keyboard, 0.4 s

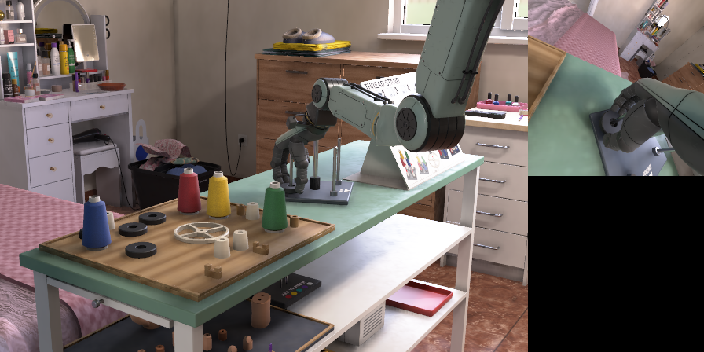R 68 423 1601, -1 100 1, -52 -1 86, 49, tips 19 21 149, 31 88 150, 8 89 150, -14 52 67. Base. Camera 464, 0 25 97, 100 -1 0

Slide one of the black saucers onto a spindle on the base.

> f5 z2 thumb -1 -11 2 index 0 5 0 middle 0 6 1
